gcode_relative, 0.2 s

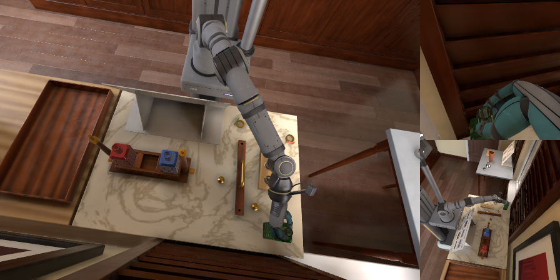R 693 334 159, 43 63 -65, 82 -57 0, 19, tips 11 22 104, 17 53 105, 3 54 106. Base. Camera 705 44 802, -39 2 -92, -13 99 8

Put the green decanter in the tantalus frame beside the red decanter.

G91 G1 X-0.3 Y-0.4 Z5.0 A0.0 B0.0 C0.0 S4.4
M100 (middle) 0.1 -1.0 -0.4
